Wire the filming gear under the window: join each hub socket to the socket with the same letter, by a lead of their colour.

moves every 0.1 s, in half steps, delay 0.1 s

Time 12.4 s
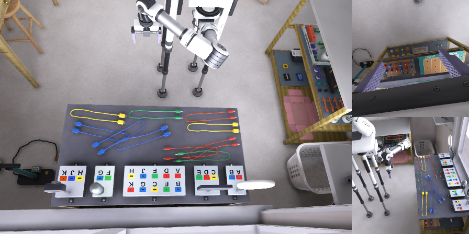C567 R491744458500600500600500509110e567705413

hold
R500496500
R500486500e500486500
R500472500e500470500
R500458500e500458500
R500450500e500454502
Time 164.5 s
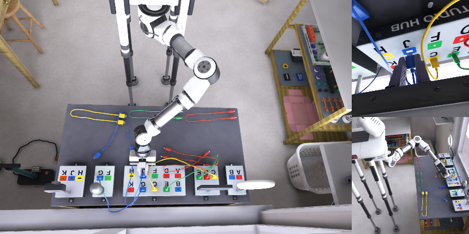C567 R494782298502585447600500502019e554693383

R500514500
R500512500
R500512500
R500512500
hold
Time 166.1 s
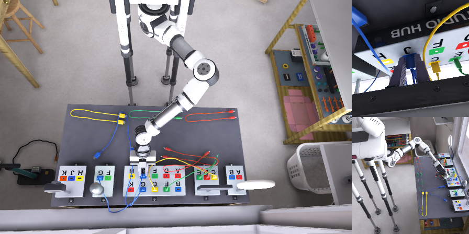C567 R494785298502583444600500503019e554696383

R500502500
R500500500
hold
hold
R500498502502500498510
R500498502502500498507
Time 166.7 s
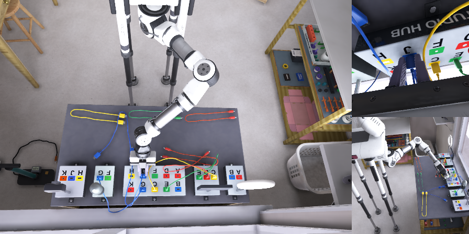C567 R494785298502584446600500503019e554695383

hold
R500500502500500500500
R500496502
R501490504
R499472510e503474508
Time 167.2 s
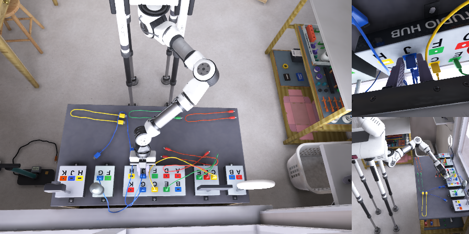C567 R494784298502585447600499503026e554694383

R499454520e506460513
R498438529502500500500e511450521
R493428539506498501500e509444525
R490434548514496502500e511460523
R485450554527496503500e512488515
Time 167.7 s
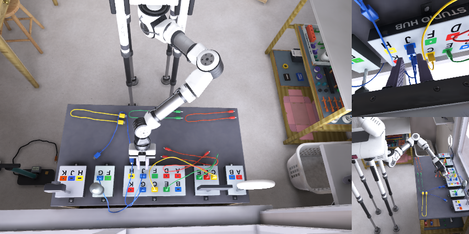C567 R493770306502586449600500504026e557682389

R483476557541496505510e502506500
R479502559553494505500
R477522557557494507500
R478534553559494507500
R484542546559494507500
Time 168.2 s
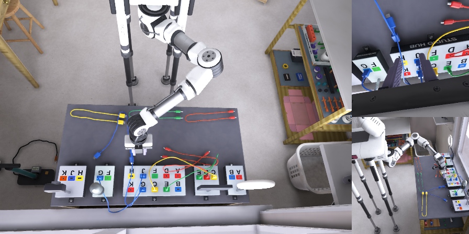C567 R488768321499599489600502509036e554688385

R485546542559494507500e463558460
R487548538559492505500e455560459
R490548532557492505500e451564462
R493546525551494506500
R496544519543496505500
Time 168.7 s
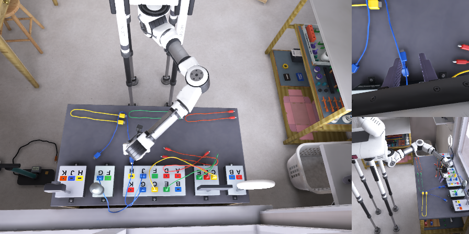C567 R485780331492591542599501516036e543705375

R496536513531498502500
R499524506516498500500
R500512502506498499500
hold
R500502500
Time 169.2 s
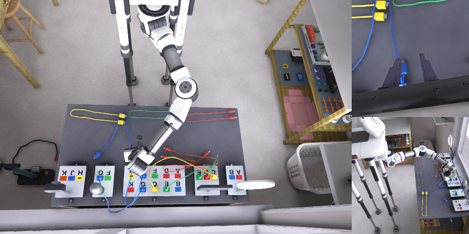C567 R484786333490580558598499518036e537713372

hold
hold
R501508504496500501491
R501516508494502501500
R501522506
R500526502
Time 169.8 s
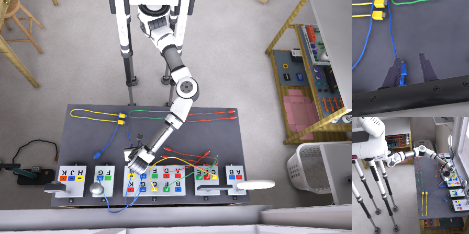C567 R485789335490582556598500517028e539714373

R498520500
R494510499
R485504496498500500500
R477502493
R473500491
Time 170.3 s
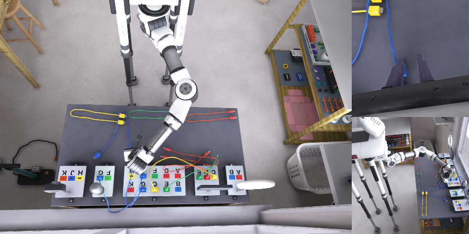C567 R482792334490582556598500517027e536716372

R475500491
R481500494
R489502495
R497508492
R501514492
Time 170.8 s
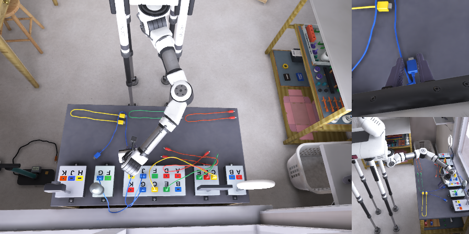C567 R477793332490582556598500517027e532717370

R503516492
R503512494
R501506496
hold
R500502500
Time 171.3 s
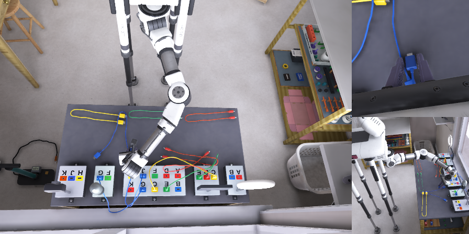C567 R478795330490582556598500518027e530719370

hold
hold
hold
R500498500500500500473
hold
R500500500
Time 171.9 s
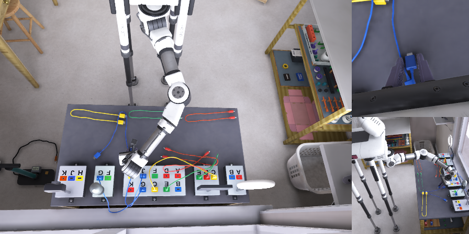C567 R478795330490582556598500517027e530719370

hold
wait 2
R500498500
R500490500500502500500
R502480500500510500500
R504470499500520500500
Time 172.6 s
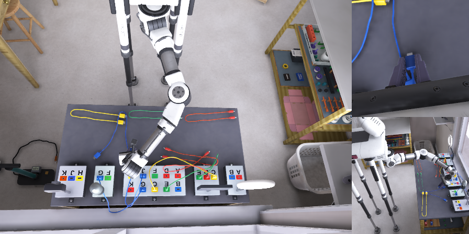C567 R478794330491582556599500516019e530718370

R504464499502534498500
R506462497501546496500
R505464495501554494500e458470485
R505466495501558496500e460468487
R503466494501560496500e466466488
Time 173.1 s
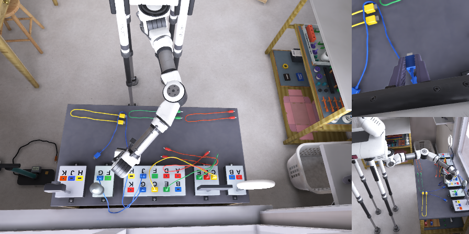C567 R479785330515582555597497478019e522711367

R503466492499560496500e465456490
R500468488499558494500e461446493
R498468486501558496500e465450496
R494470487501560496500
R492470485501560496500
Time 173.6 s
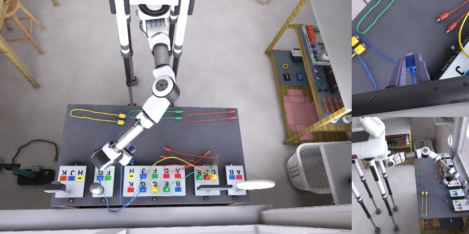C567 R480776327545581539571494430019e513700365

R490470483501558496500
R487472479499558496500
R485474478499558496500e486464504
R483474478501558496500e484462504
R481476478501558496500e491466505
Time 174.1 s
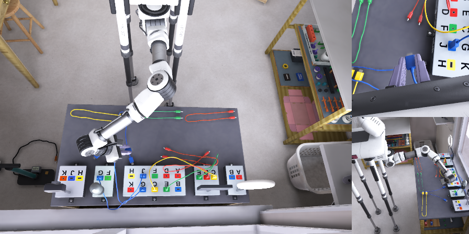C567 R476769322562578509523493403019e509691366

R477480477499560496500e497468506
R475480475499560496500e499470506
R473482475501558496500e507482505
R471484475501558496500
R471486475499558496500
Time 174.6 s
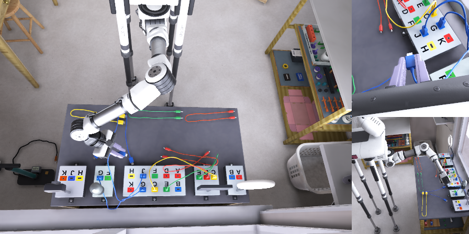C567 R470763316561576475469494405019e510685367

R469486476499558496500
R467488478501558496500
R465490478502560498500
R465490478502560498500e539504505
R459490479498554500500e543518503
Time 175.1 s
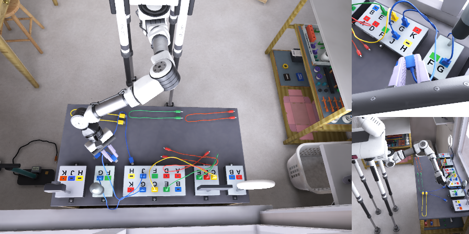C567 R461760310541574447423496436019e516681369

R453492476497544508500
R447494476494526517500
R447494480493504527500
R454498484492482533500
R463502491495464537500
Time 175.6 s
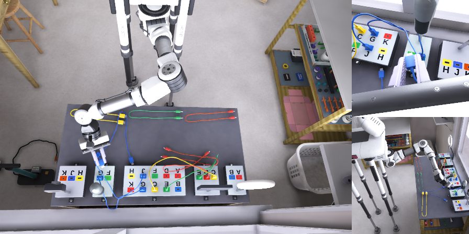C567 R448758304517575435412482456019e519687368

R469504494495456537500
R471506496496454535500e474530489
R471508498496454535500e470528490
R469510498496454535500e473528491
R471510498497452537500e477530493
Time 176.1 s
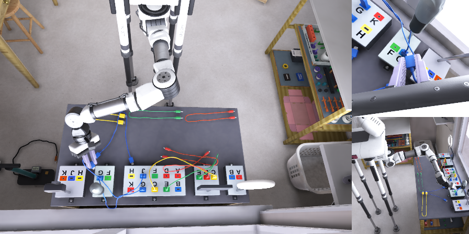C567 R440760302517578439448455428019e513695366

R471510498497452537500e475530493
R471512498494454535500
R469512498494454535500
R471512498497454537500
R471514498497454537500
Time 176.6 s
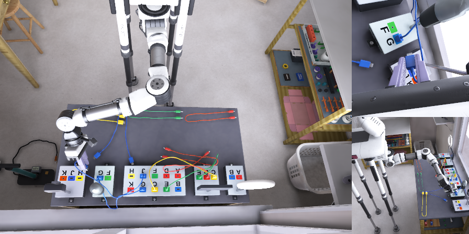C567 R432763302516581444500443418019e507704364

R471514496496454535500e480526499
R471514496496454535500
R477510497496464529500
R490506499498482514500
hold
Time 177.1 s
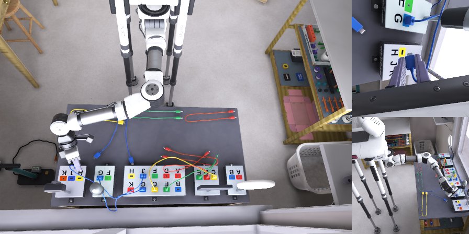C567 R425766301512584447546448428019e502710364

hold
hold
R488506498498480514500
R475512495498462529500
R471516494496454535500e482526502
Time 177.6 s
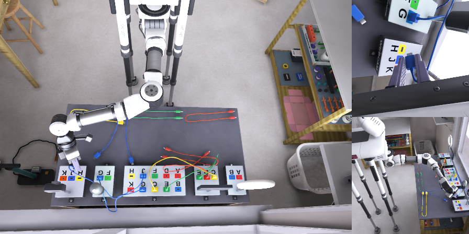C567 R423767300511585448561453436019e500713364

R473514493495454537500e484526502
R473514491495454537500e482526502
R474514489497454537500
R478516485497454537500
R480516484496454535500
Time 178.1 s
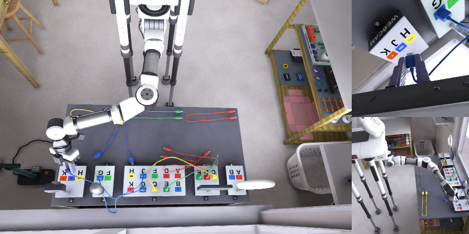C567 R416771298504586449594479472019e496721365

R484518482496458533500
R488522483496464529500
R492528487496474519500e493518505
R495530491497484510500
R498524496
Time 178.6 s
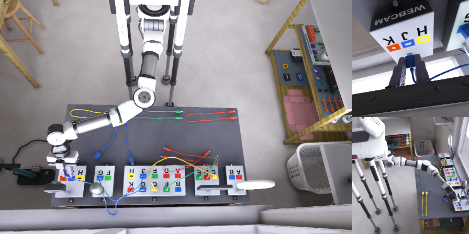C567 R413778294501585447600499501019e492727366

R500518498500498502500
hold
hold
hold
R502506502510500499500
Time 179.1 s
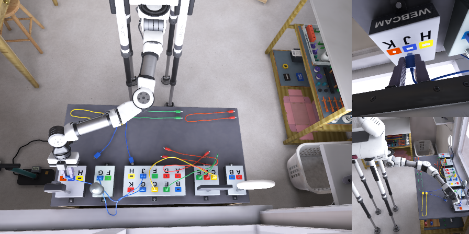C567 R413780293501585447600500502019e492728367

R504514503520498499500
R502518504516498500500
R500518502508500499500
R502516502
R500514502
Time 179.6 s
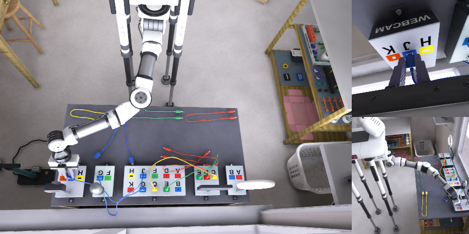C567 R413783294502590456600500503019e489729367

hold
hold
R500516502
R500520502
R500526502
R500532502
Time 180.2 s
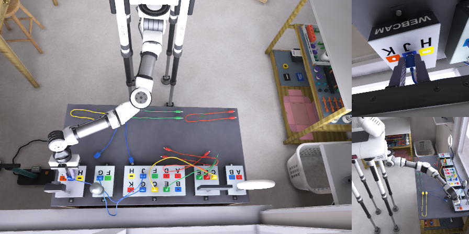C567 R413784294502589455600500503019e489730367

R500536502504500499500
R500538502
hold
R500536502
R500524502
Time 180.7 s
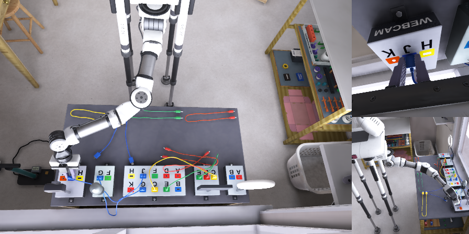C567 R413785294501589455600500503019e489731368

R500510502
R500504502
R500500502
hold
hold
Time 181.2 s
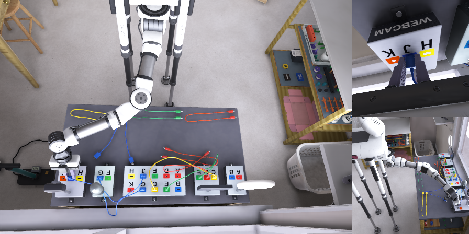C567 R413785294502590456600500503019e489730367

R500500500500500500500
hold
hold
hold
R500500500500500500510
R500500500500500500507
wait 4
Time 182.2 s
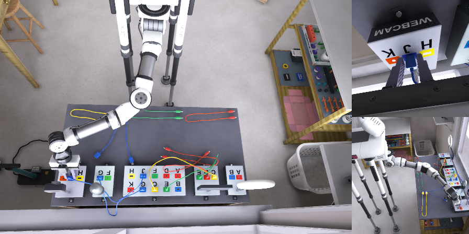C567 R413785294501590456600500503026e489730368

R500496502
R501490504
R505476509502498502500
R514456516506494503500
R527442521509488507500
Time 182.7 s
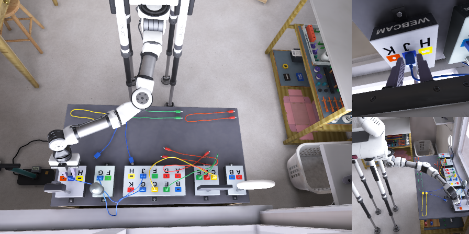C567 R414780296501591458600501505026e492729367

R548438526514482514500
R570442527518476518500e574494497
R586450529523472521500e587500503
R595460530525472521500e590510511
R601470530525472521500e591520519
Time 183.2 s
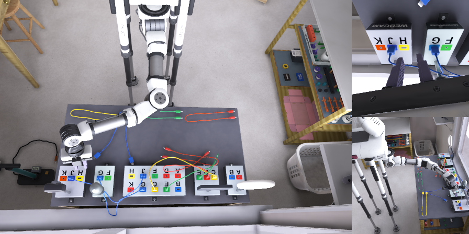C567 R433765303493596473595514527026e512729367

R604476527523472521500e590526525
R606480527523472521500e587530531
R604484527525472521500e581530536
R604488527525472523500e575530539
R606492527525470523500e572532543
